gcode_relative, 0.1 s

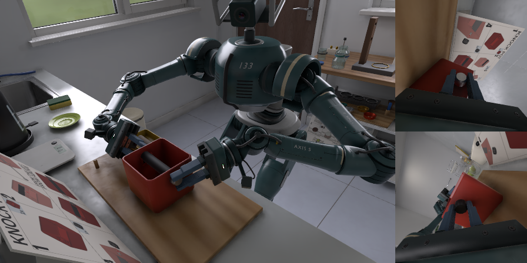R 549 46 93, -2 100 -2, 66 0 -75, 27. L 550 209 93, 92 -33 -22, 24 2 97, 26. Base. Camera 806 594 512, -55 -65 -53, -73 68 -7

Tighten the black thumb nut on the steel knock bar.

T1 G91 G1 X-0.6 Y-0.5 Z-0.3 A0.1 B1.7 C0.0 S21.1
T2 G91 G1 X-0.5 Y-0.5 Z0.1 A-0.1 B-1.0 C0.3 S14.1
